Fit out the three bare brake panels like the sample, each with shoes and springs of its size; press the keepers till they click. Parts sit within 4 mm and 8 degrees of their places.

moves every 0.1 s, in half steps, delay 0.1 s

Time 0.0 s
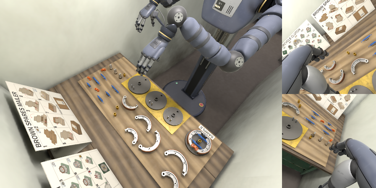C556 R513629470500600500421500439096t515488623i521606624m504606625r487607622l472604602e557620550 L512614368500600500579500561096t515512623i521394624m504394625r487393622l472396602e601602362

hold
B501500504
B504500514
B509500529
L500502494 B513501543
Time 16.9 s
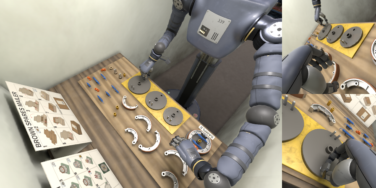C556 R514686409498600500422499438005t516533624i516561625m507545563r490543556l478542551e565652498 L549665284483597517524521405040t515481624i521426626m504426625r488425622l473423609e617616303

Rt500497500i500503500
Rt500496500i500504500
Rt500495500i500505500m500500502r500499502l500499501
Ri500503500m500499505r500500504l501497503
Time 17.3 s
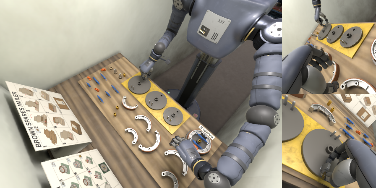C556 R514686409498600500422499438010t516530624i516565625m507545563r490543556l478542551e565652498 L549665284483597517524521405040t515481624i521426626m504426625r488425622l473423609e617616303

Rt499497500m500500506r500497505l501498505
Rm500500506r500498507
Rm500500503l500500502
Rm500500502r500500504l500500502
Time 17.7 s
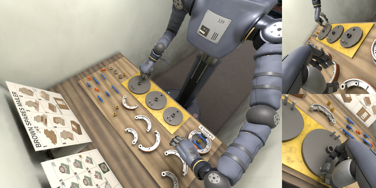C556 R514686409498600500422499438015t515526624i516568625m507545569r490541561l479539555e565652498 L549665284483597517524521405040t515481624i521426626m504426625r488425622l473423609e617616303

Ri499501500m500500502r500500502
R500488500l500500502
R500470500m500500502r500500501l500500502
R487456505
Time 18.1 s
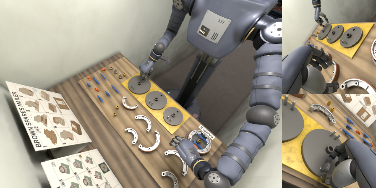C556 R514685409498600500422499438016t515526624i515568625m507544571r490540565l479539557e565652498 L549665284483597517524521405040t515481624i521426626m504426625r488425622l473423609e617616303

R462450513500498500500m500500502
R436460523l501500501
R414480532501498497500
R403494536m499499501
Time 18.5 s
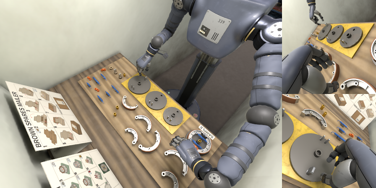C556 R507676412498600500422499437016t515526624i515569625m507544573r490540566l478539559e557651498 L549665284483597517524521405040t515481624i521426626m504426625r488425622l473423609e617616303

R398498536500498500500
R399500538500498500500
R401500537500498500500
R401500537500498500500
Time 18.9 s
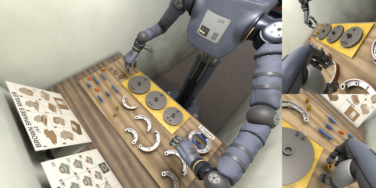C556 R486675420499600501423500436016t515526624i515569625m506543574r490540566l479539559e543646503 L549665284483597517524521405040t515481624i521426626m504426625r488425622l473423609e617616303

R399500538500498500500
R404500536
R416500531498498501500
R437504525
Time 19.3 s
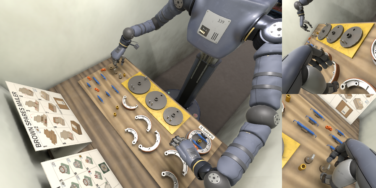C556 R465675428500600501424501435015t515526624i515569625m506543574r490540566l479539559e532641506 L549665284483597517524521405040t515481624i521426626m504426625r488425622l473423609e617616303

R461514515500500500500
R481518507
hold
hold
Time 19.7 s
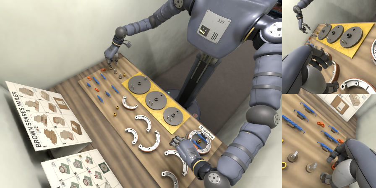C556 R455678432501600500425501434015t515526624i515569625m506543574r490540566l479539559e528638505 L549665284483597517524521405040t515481624i521426626m504426625r488425622l473423609e617616303

hold
hold
R508510493
R513522484
